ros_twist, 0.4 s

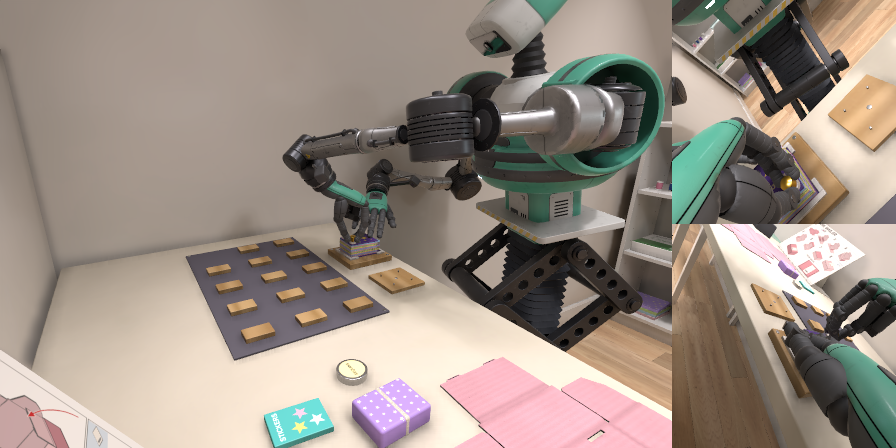R 338 -134 1, 10 27 -96, 32 90 29, 28, tips 55 104 74, 26 141 101, 4 153 102, -18 145 98, -40 124 84. L 430 -12 61, -2 -2 -100, 99 15 -3, 5, tips 15 -37 124, 24 -56 125, 5 -57 124, -11 -43 56, -22 -42 51. Base. Camera 578 820 362, -13 -94 -31, -99 14 -1

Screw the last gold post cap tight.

right_twist: {linear: {x: 0.000, y: 0.000, z: 0.000}, angular: {x: 0.00, y: 0.00, z: 0.00}}
right_gripper: {position: 0.013}
right_thumb: {thumb_x: 0.000, thumb_y: 0.000, thumb_z: 0.000}
right_index: {index_x: 0.000, index_y: 0.000, index_z: 0.000}
right_middle: {middle_x: 0.000, middle_y: 0.000, middle_z: 0.000}
right_ring: {ring_x: 0.000, ring_y: 0.000, ring_z: 0.000}
right_little: {little_x: 0.000, little_y: 0.000, little_z: 0.000}
left_twist: {linear: {x: 0.000, y: -0.003, z: -0.001}, angular: {x: 0.02, y: 0.00, z: -1.68}}
left_gripper: {position: 0.000}
left_thumb: {thumb_x: 0.000, thumb_y: 0.000, thumb_z: 0.000}
left_index: {index_x: 0.000, index_y: 0.000, index_z: 0.000}
left_middle: {middle_x: 0.000, middle_y: 0.000, middle_z: 0.000}
left_ring: {ring_x: 0.000, ring_y: 0.000, ring_z: 0.000}
left_little: {little_x: 0.000, little_y: 0.000, little_z: 0.000}
cmd_vel: {linear: {x: 0.000, y: 0.000}, angular: {z: 0.000}}
